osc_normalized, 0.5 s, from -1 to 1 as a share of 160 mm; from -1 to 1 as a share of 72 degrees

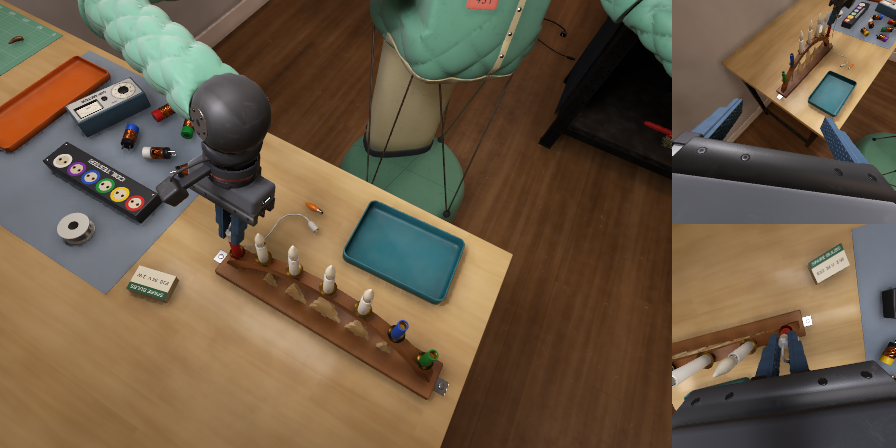R 615 -599 143, 20 -17 -97, -66 -75 0, 13. L 803 -61 336, 8 -78 -62, -95 13 -28, 110. Camera 916 -524 680, -48 14 -87, 17 98 7

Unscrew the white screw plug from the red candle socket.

[0.005, -0.002, -0.001, -0.002, 0.001, 0.726, 0.84, 0.002, 0.000, -0.001, 0.000, 0.000, 0.000, -1.00]
